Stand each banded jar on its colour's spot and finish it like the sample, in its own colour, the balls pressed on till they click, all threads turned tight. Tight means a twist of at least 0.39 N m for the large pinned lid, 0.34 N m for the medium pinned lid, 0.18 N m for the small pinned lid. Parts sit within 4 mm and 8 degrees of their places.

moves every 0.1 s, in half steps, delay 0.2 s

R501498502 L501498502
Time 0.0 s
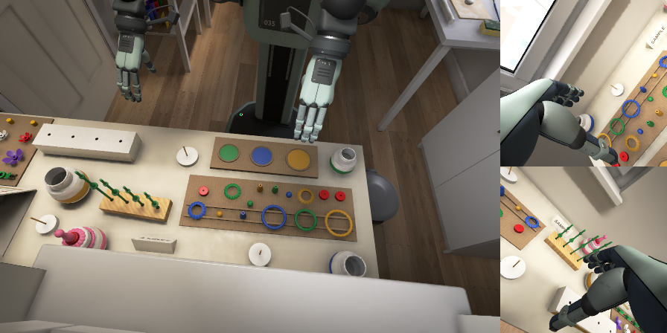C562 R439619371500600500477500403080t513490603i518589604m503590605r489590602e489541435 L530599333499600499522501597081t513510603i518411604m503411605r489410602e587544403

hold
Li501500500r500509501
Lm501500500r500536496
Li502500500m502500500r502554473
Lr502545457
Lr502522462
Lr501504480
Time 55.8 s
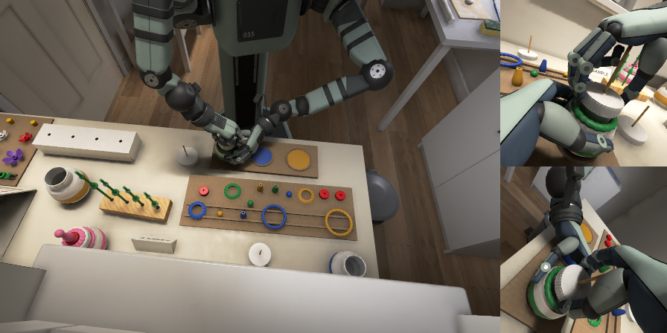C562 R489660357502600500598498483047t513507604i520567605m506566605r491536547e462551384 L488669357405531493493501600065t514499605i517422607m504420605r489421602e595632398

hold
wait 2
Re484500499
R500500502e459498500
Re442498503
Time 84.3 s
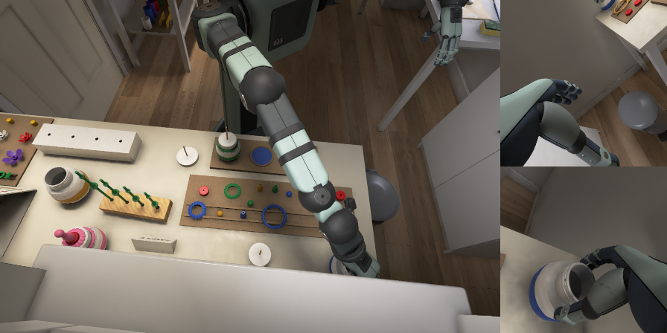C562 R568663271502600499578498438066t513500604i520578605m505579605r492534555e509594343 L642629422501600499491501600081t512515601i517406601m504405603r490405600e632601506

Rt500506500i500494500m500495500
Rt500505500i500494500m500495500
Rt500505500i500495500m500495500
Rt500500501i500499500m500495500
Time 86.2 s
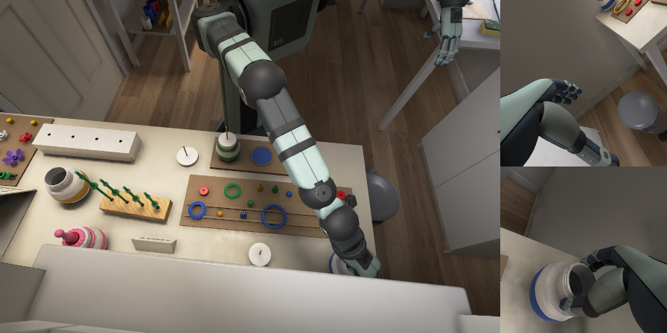C562 R568660272501600499578498438045t512511605i520568605m505569605r492534549e508589344 L642629421501600499491501600081t512515601i517406601m504405603r490405600e632601506

R487460596501470498500
R489466597503470499500
R489470597502470501500t502524495r500501499
R489472600500468500500
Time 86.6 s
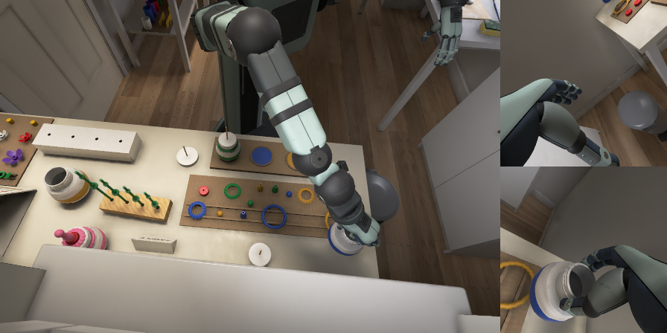C562 R566650291502600499588498453045t512511605i520568605m505569605r492535547e503569351 L642629422501600499491501600081t512515601i517406601m504405603r490405600e632601506

R490474602500468500500
R488478601500470500500
R488484601503470499500
R490488600503468499500e482472529
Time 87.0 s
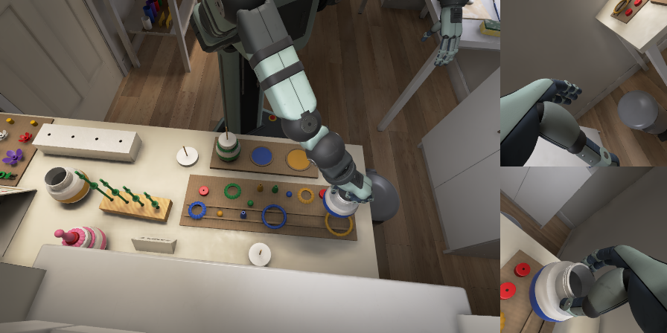C562 R564644313502600499597498475045t512511605i520568605m505569605r492536546e499556360 L642629422501600499491501600081t512515601i517406601m504405603r490405600e632601506

R488492601500468500500e486474529
R490496602500470500500e493476531
R490500600502470501500
R491504589502476501500
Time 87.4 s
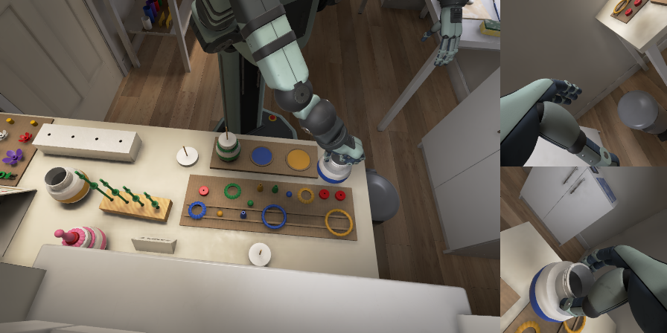C562 R561641336502600499600498499045t512511605i520568605m505569605r492536546e495548368 L642629422501600499491501600081t512515601i517406601m504405603r490405600e632600506

R491508570500488500500
R493508545
R496502518
hold
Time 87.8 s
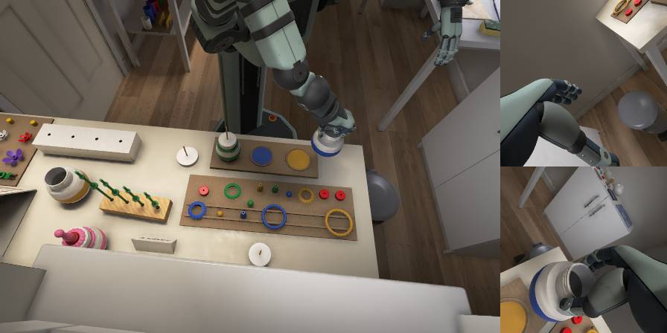C562 R560643355502600499599499516045t512511605i520568605m505569605r492536546e495544374 L642629422501600499491501600081t512515601i517406601m504405603r490405600e632600506

R497500501503500499500
hold
R497498501500500500500
B499500496
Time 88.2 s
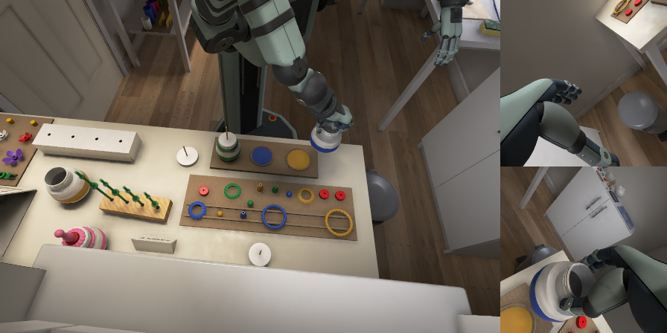C562 R560643358502600500599498516045t512511605i520568605m505569605r492536546e495544375 L642629422501600499491501600081t512515601i517406601m504405603r490405600e632600506

B496499484
B492497467
B489495452
B486495442
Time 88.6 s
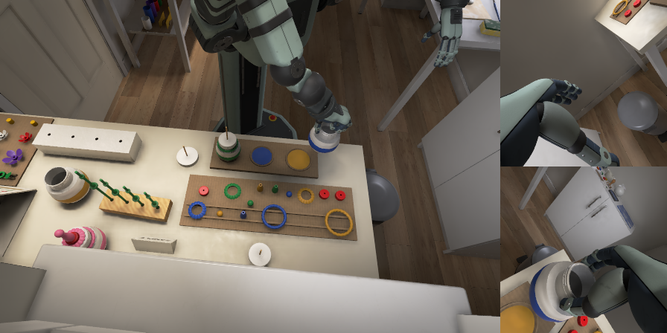C562 R557643357501600500599499514045t512511605i520568605m505569605r492536546e493544376 L641629420500600499493501600081t512515601i517406601m504405603r490405600e632601504

B484495437
B485495437
B487495443
B489496453
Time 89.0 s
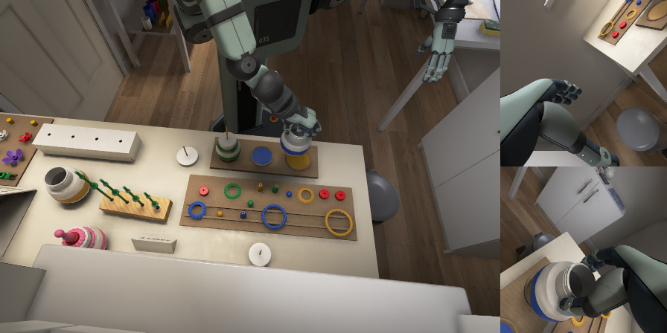C562 R535643355502600500600498497045t512511605i520568605m505569605r492536546e475544384 L628629402501600499510501599081t512515601i517406601m504405603r490405600e634600487

B492498468
B496499485
hold
hold
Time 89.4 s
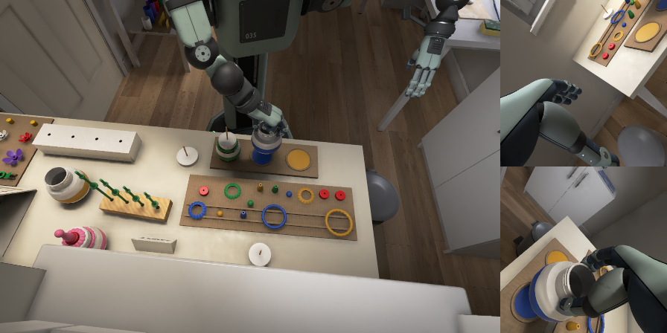C562 R516643356502600500598498482045t512511605i520568605m505569605r492536546e461544394 L615629389500600499524501597081t512515601i517406601m504405603r490405600e633600472

hold
hold
hold
R496524501
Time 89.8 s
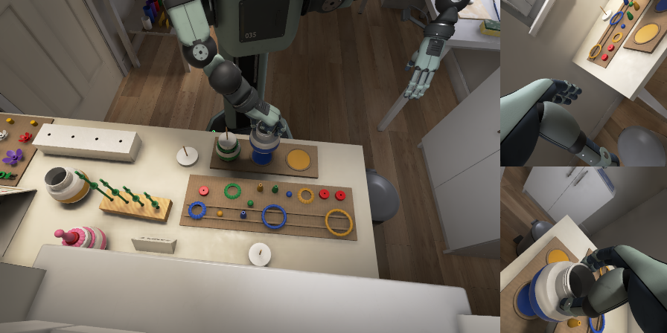C562 R516643356501600500598499482045t512511605i520568605m505569605r492536546e460544394 L615629389500600499525501597081t512515601i517406601m504405603r490405600e633600472

R494550499
R496560499
R498558502
R497546503500500500500
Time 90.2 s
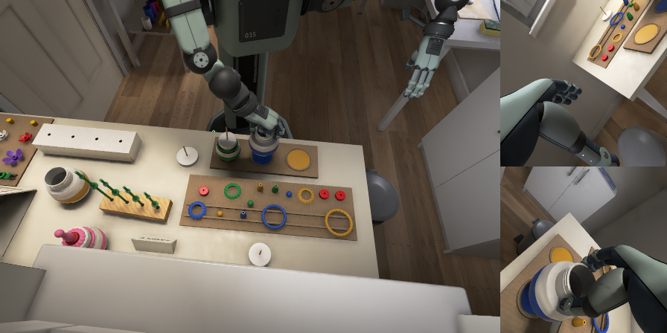C562 R515649356502600500598498482045t512511605i520568605m505569605r492536546e462546390 L615629389500600498525501597081t512515601i517406601m504405603r490405600e633600472

R497532503t502518497i499490499m500491499
R498516502t501506500i500497500m500497500
Rt500499500i500501500m500501500
hold
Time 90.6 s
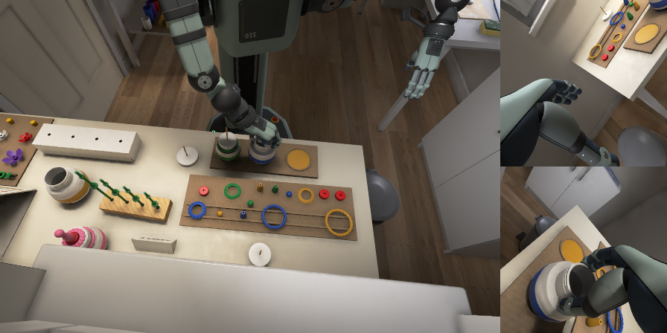C562 R515660356501600500598499482045t513511605i520568605m505569605r492536546e464553383 L615629389500600499525501597081t512515601i517406601m504405603r490405600e633601472

R498500502i500501500m500501500
Rt499500500i500501500m500501500
Rt500498500i500503500m500503500
Rt500496500i500504500m500504500
Ri500503500m500503500
Ri500501500m500501500r500499503
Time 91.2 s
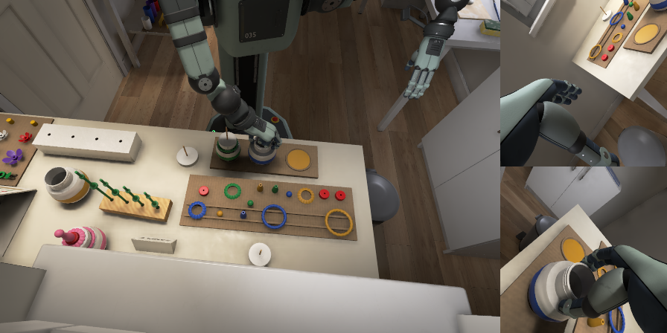C562 R515660356501600500598499482050t513508605i521571605m505571605r492536546e464553382 L615629389500600499525501597081t512515601i517406601m504405603r490405600e633600472

Rt500499500m500499500r500498505
Rt500501500i499499500r500498506
Rr500499505
Rr500500504
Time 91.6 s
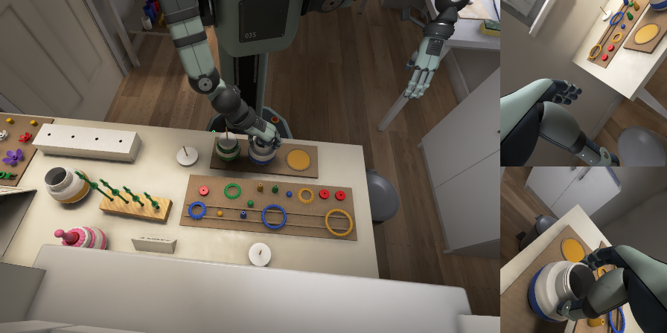C562 R515660356501600500598499482056t513505605i521574605m505574605r492535549e464553382 L615629389500600499525501597081t512515601i517406601m504405603r490405600e633600472

Rr500500503
R498494500t500498500i500502500m500502500
R499472496t500494500i500506500m500506500
R500452484t500491500i500509500m500509500
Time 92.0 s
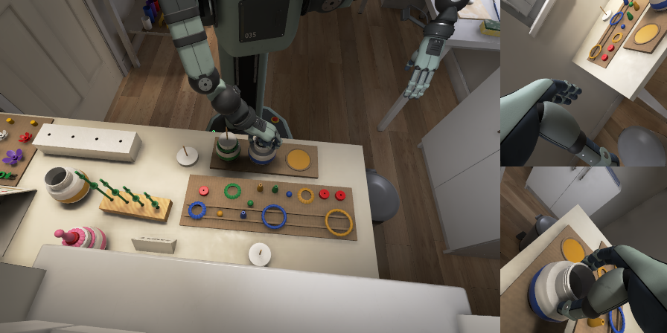C562 R515660356501600500598499482055t513506605i520573605m505573605r492534554e464553382 L615629389500600499525501597081t512515601i517406601m504405603r490405600e633600472

R505468450500496500500t500489500i500510500m500511500
R510498416500492500500t500491499i500509500m500509500
R514518399500492500500
R514524399500492500500
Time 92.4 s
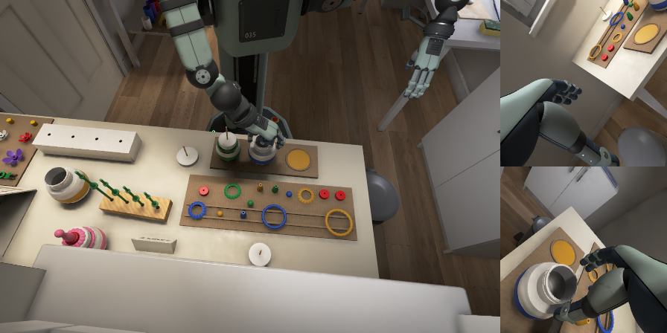C562 R516653351501600500599499483072t513497605i520582605m505582605r492534555e463551384 L615629390500600498525501597081t512515601i517406601m504405603r490405600e633600472

R513526403498492500500
R513526405498492500500
R514526407498492500500
R514526411498492500500
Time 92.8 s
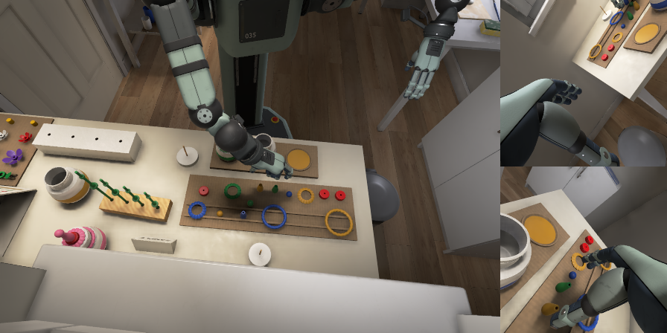C562 R520658328501600500599499489080t513492604i520587605m505587605r492534555e465565372 L615629389500600499525501597081t512515601i517406601m504405603r490405600e633601472

R510522426498494500500
R506516446
R502506472498500500500
hold
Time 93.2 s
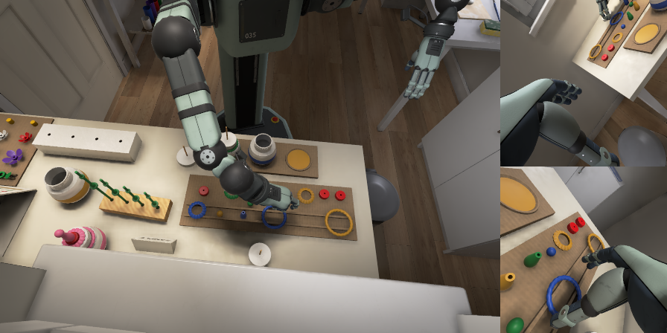C562 R523664309501600501600499495080t513492604i520587605m505587605r492534555e467585362 L615629389500600499525501597081t512515601i517406601m504405603r490405600e633601472

hold
hold
R498518502
R497536503
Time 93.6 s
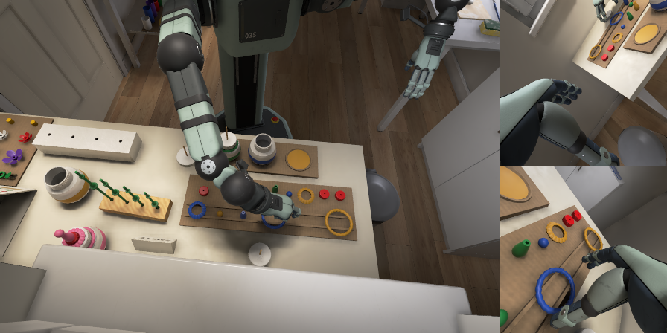C562 R523665305501600500600499495080t513492604i520587605m505587605r492534555e468590361 L615629389500600499525501597081t512515601i517406601m504405603r490405600e633601472

R497542503
R498536502498500500500
R500530502
R499520504
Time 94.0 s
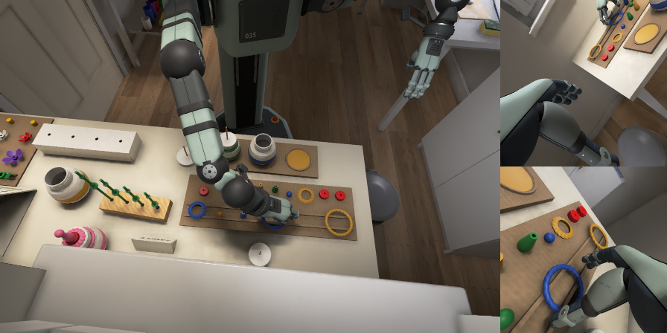C562 R523672305501600500600499495080t513492604i520587605m505587605r492534555e469594360 L615629389500600499525501597081t512515601i517406601m504405603r490405600e633601472

R497508503
hold
hold
Rt500504501i500498501m500499500
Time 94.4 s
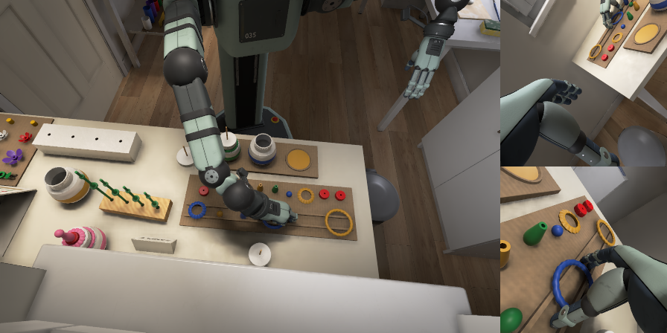C562 R523677305501600499600499495080t513492604i520587605m505587605r492534555e469597360 L615629389500600499525501597081t512515601i517406601m504405603r490405600e633601472

Rt500507501i500494501m500495500
Ri500495501
Rt500505500i500498500m500495500
Rt500501500i500504499m500495500
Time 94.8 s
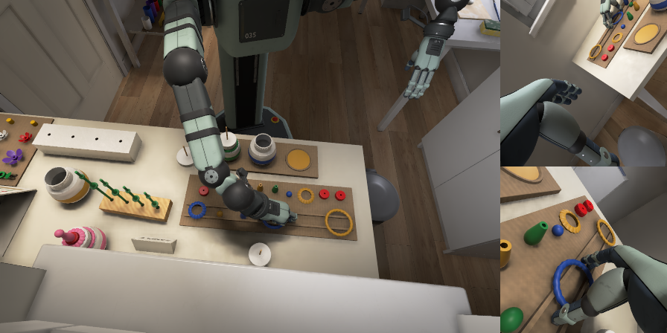C562 R523677305501600499600499495074t513496605i520583606m505584605r492534555e469597360 L615629389500600499525501597081t512515601i517406601m504405603r490405600e633601472

Rt500499500i500507498m500495500
Rt500498500m500495500
Rm500495500
Rm500495500
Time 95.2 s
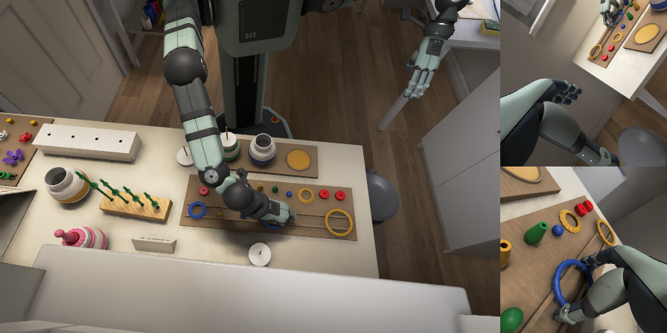C562 R523677305501600499600499495071t513497605i520584606m505579605r492534555e469597360 L615629389500600499525501597081t512515601i517406601m504405603r490405600e633601472

Rt500502500m501500500
Rt500507501i500499500m500499500r500500499
Rt500512502i500497501m500497500r500500497
Rm500495500
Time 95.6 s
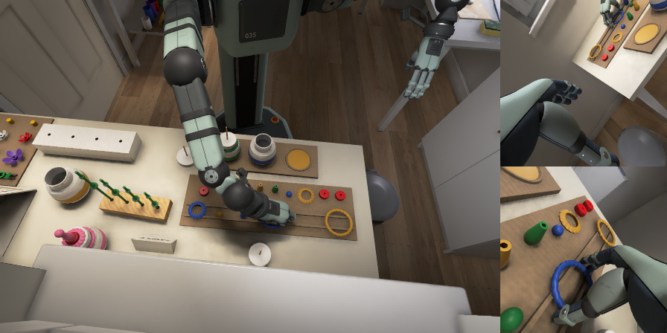C562 R523677305501600499600499495072t513496604i519585606m505576605r492534555e469597360 L615629389500600499525501597081t512515601i517406601m504405603r490405600e633601472

Rt500508501m500494499
Rt500506500m500493499r500500498
Rr500500498
Rr500500498
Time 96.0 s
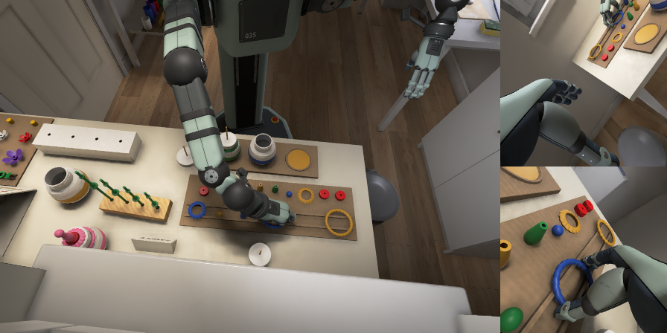C562 R523677305501600499600499495067t513500605i519582607m505578605r492534552e469597360 L615629389500600499525501597081t512515601i517406601m504405603r490405600e633601472

hold
Rt499507501i500499500m500493500r500500498
R498496502
R498494502
R498490502r500501498
R498484502
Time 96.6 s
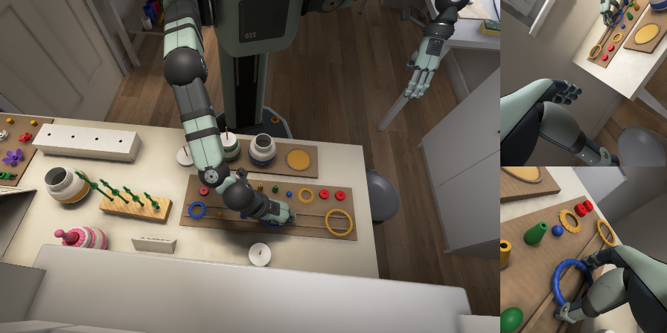C562 R523676305501600499600499495067t513499605i519581607m505577605r492534549e469597360 L615629389500600499525501597081t512515601i517406601m504405603r490405600e633601472

R497476505
R495460521
R491444541500498498500r500501500
R489438561500494498500
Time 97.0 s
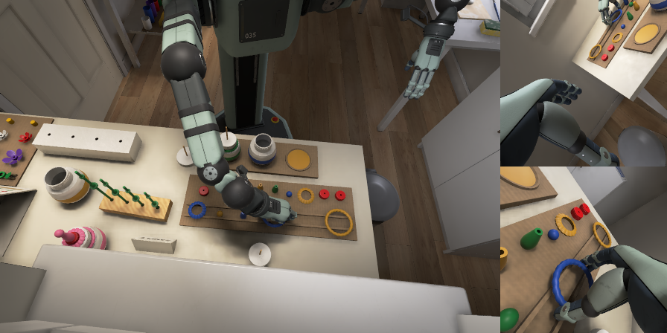C562 R523673306501600499600499495067t513499605i519581607m505577605r492535547e469595360 L615629389500600499525501597081t512515601i517406601m504405603r490405600e633601472

R485438577500492500500
R483442584500492500500
R484450589500492500500
R484458593502492500500
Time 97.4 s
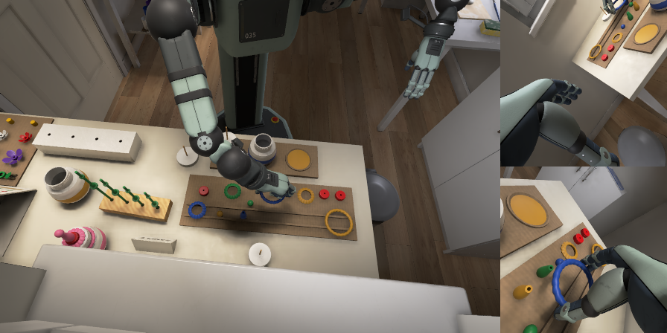C562 R521659320502600499600498500067t513499605i519581607m505577605r492536547e467575366 L615629389500600499525501597081t512515601i517406601m504405603r490405600e633601472

R481464594502492500500
R483474597502492500500e488446546
R483486595502492500500
R485500577
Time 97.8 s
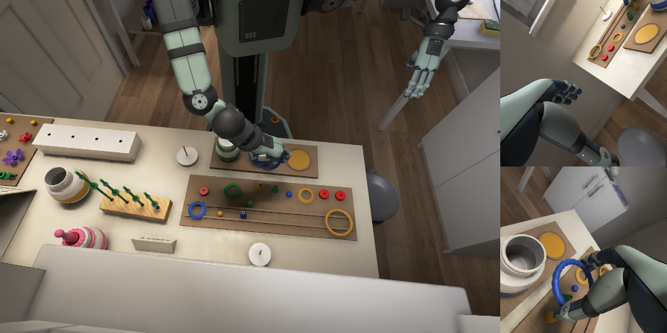C562 R517651341502600499600498506067t513499605i519581607m505577605r492536547e465558378 L615629389500600499525501597081t512515601i517406601m504405603r490405600e633601472

R490508555500498500500
R494508529
hold
hold
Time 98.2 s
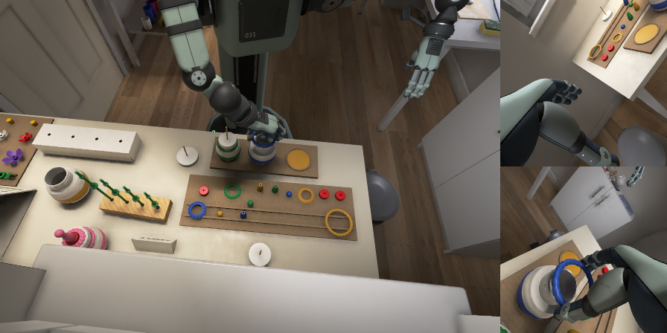C562 R515651356501600499600499509067t513499605i519581607m505577605r492536547e464550385 L615629389500600499525501597081t512515601i517406601m504405603r490405600e633600472

hold
R500514502502498500500
R502528502503498503500
R500534500
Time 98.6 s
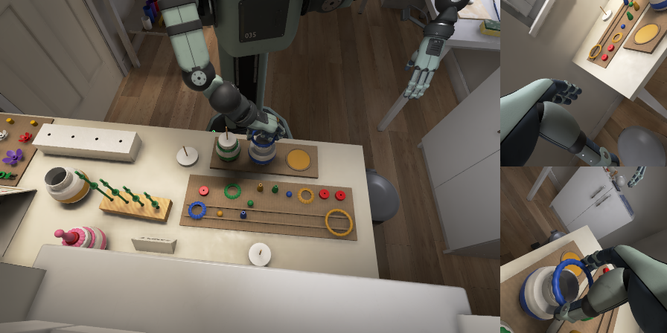C562 R515651356501600499600499509067t513499605i519581607m505577605r492536547e464550386 L615629389500600499525501597081t512515601i517406601m504405603r490405600e633600472

R498534500
R498530502
R498522502t499505500m500494500
R498512502t500502500m500498500
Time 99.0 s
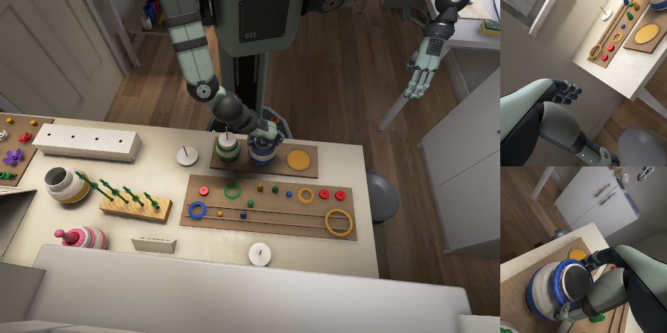C562 R515659356500600501600500510067t513499605i519581607m505577605r492536547e466554381 L615629389500600499525501597081t512515601i517406601m504405603r490405600e633600472

Rt500499500m500501500
Ri500501500
Rt500499500i500502500m500501500
Rm500501500
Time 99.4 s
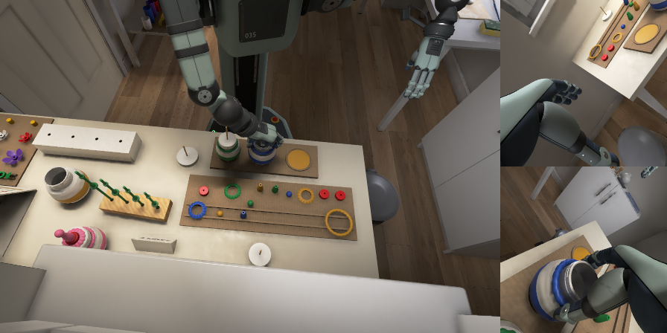C562 R515662356500600501600500510069t513498605i519581607m505578605r492536547e467556379 L615629389500600499525501597081t512515601i517406601m504405603r490405600e633600472

Rt500497500i500502499m500503500
Rt500497500m500504500
Rt500497500i500503499m500505500r500499502
Rt500498500i500505499m500506500r500499504
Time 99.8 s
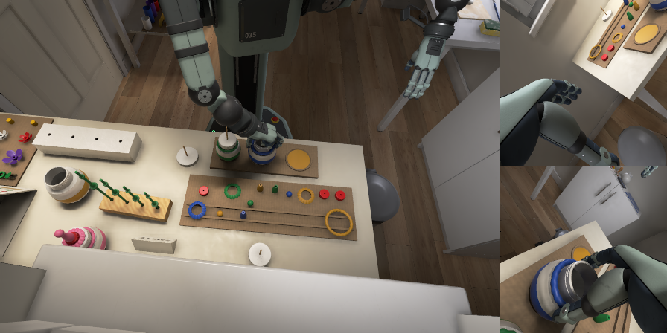C562 R515662356500600501600500510073t513496605i519582606m505580605r492536547e467556379 L615629389500600499525501597081t512515601i517406601m504405603r490405600e633600472

Rt500498500r500498505
Rr500499505
Rt500499500r500500504
Rt500499500r500500503
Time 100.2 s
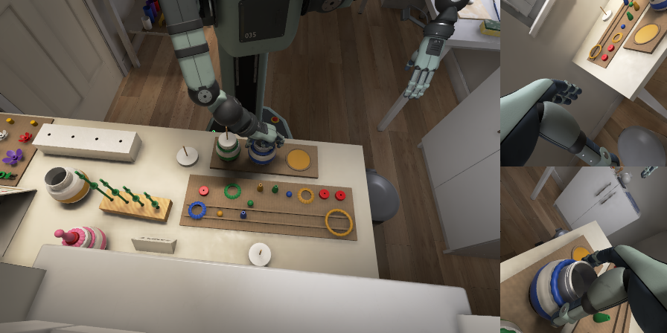C562 R515662356500600501600500510080t513493604i519586605m505587606r492534552e467556379 L615629389500600499525501597081t512515601i517406601m504405603r490405600e633600472

Ri501501500
hold
hold
R498470502
R497446495500502500500t500502501i500499501m500499500
